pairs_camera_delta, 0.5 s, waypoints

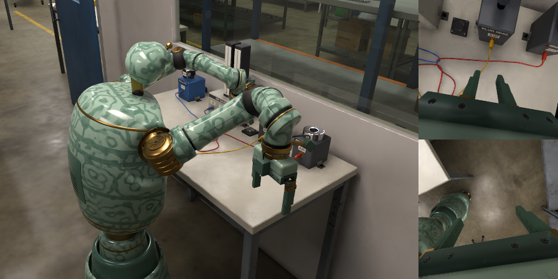R 150 136 956, -2 87 49, 48 43 -76, 110. L 158 -82 1614, 28 70 65, 61 39 -69, 34. Base. Camera 875, 2 -87 -49

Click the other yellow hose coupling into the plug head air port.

R: position x=+0 y=+0 z=+0 | L: position x=-4 y=-1 z=-4 rotation rx=-0.1 ry=-0.2 rz=+0.4 | base forward=+0 left=+0 turn_left=+0.0
